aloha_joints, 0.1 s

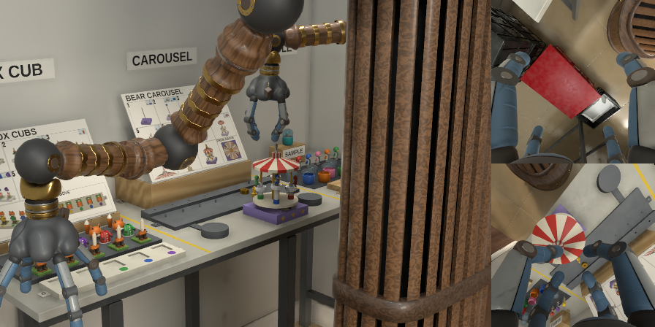R joints 55 81 -101 118 76 -82 62, 596 -220 1055, 4 3 -100, 100 3 4, 58, tips 0 -39 179, 39 0 179, 0 39 179, -39 0 179. L joints -4 42 101 117 -43 -102 -23, 249 653 900, 0 0 -100, 0 -100 0, 195, tips 0 110 179, 110 0 179, 0 -110 179, -110 0 179. Torso joints 485. Base. Camera -886 1140 1487, 73 -63 -25, -65 -76 0
[-0.062, 0.742, 1.770, 2.033, -0.742, -1.781, -0.396, 1.00, 0.000, 0.110, 0.179, 0.110, 0.000, 0.179, 0.000, -0.110, 0.179, -0.110, 0.000, 0.179, 0.965, 1.411, -1.754, 2.056, 1.320, -1.439, 1.087, 0.30, 0.000, -0.039, 0.179, 0.039, 0.000, 0.179, 0.000, 0.039, 0.179, -0.039, 0.000, 0.179, 0.485, 0.000, 0.000, 0.000]

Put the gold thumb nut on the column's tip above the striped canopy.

[-0.061, 0.741, 1.770, 2.034, -0.742, -1.781, -0.397, 1.00, 0.000, 0.110, 0.179, 0.110, 0.000, 0.179, 0.000, -0.110, 0.179, -0.110, 0.000, 0.179, 0.934, 1.368, -1.757, 1.966, 1.260, -1.388, 1.184, 0.30, 0.000, -0.038, 0.179, 0.039, 0.000, 0.179, 0.000, 0.039, 0.179, -0.039, 0.000, 0.179, 0.485, 0.000, 0.000, 0.000]
